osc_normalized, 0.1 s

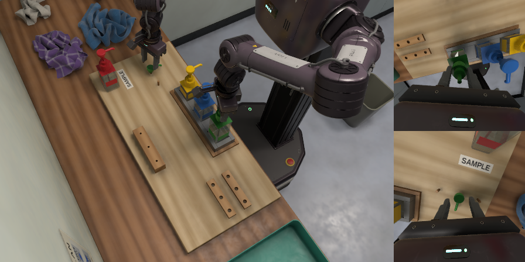R 452 -269 95, 11 0 -99, 35 -94 4, 46. L 377 105 205, 0 0 -100, -34 -94 0, 36. Base. Camera 770 558 1168, -26 -40 -88, -86 50 3

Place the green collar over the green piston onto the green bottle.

[0.000, 0.000, 0.000, 0.000, 0.000, 0.000, 0.16, 0.000, 0.000, 0.000, 0.000, 0.000, 0.000, 0.45, 0.000, 0.000, 0.000]
